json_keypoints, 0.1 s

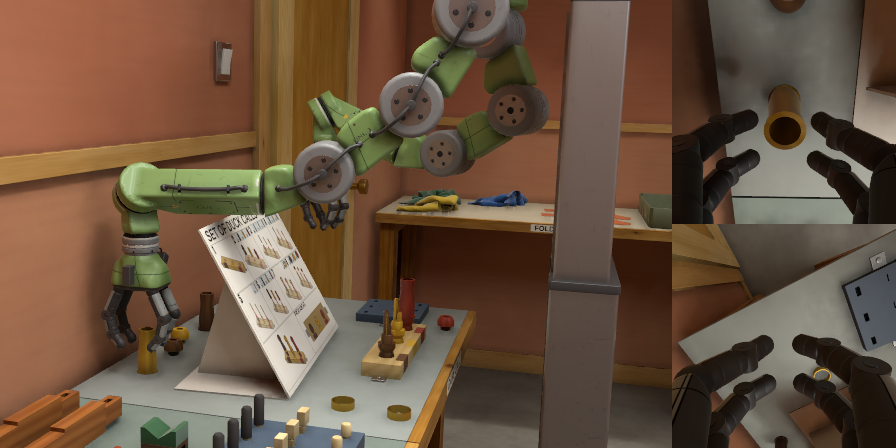R 448 -293 1007, 0 0 -100, -91 42 0, 14, tips 18 -15 147, 18 15 147, -18 15 147, -18 -15 147. L 595 297 882, 0 0 -100, -100 0 0, 41, tips 18 28 147, 18 -28 147, -18 -28 147, -18 28 147. Base. Camera -69 1530 1301, 26 -95 -15, -96 -26 3
{"right": {"points": [448.2, -292.9, 1126.6, 463.7, -299.7, 1006.6, 432.9, -285.4, 1006.6], "thumb": [18.3, -15.2, 146.9], "index": [18.4, 14.7, 146.6], "middle": [-18.4, 15.2, 147.0], "ring": [-18.4, -14.9, 147.0]}, "left": {"points": [595.0, 296.8, 1002.0, 564.3, 297.2, 882.0, 625.1, 296.9, 881.9], "thumb": [18.1, 28.5, 146.8], "index": [18.4, -28.4, 146.9], "middle": [-18.4, -28.0, 146.8], "ring": [-18.4, 28.1, 146.6]}, "base": [0.0, 0.0, 0.000]}

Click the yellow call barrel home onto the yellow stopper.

{"right": {"points": [448.1, -293.1, 1126.7, 463.5, -299.7, 1006.7, 432.7, -285.5, 1006.7], "thumb": [18.3, -15.3, 146.9], "index": [18.4, 14.6, 146.6], "middle": [-18.4, 15.3, 147.0], "ring": [-18.4, -15.0, 147.0]}, "left": {"points": [594.5, 296.5, 1000.4, 563.8, 296.9, 880.4, 625.2, 296.6, 880.4], "thumb": [18.1, 28.7, 146.9], "index": [18.4, -28.8, 147.0], "middle": [-18.4, -28.5, 146.9], "ring": [-18.4, 28.5, 146.7]}, "base": [-0.2, 0.1, 0.000]}
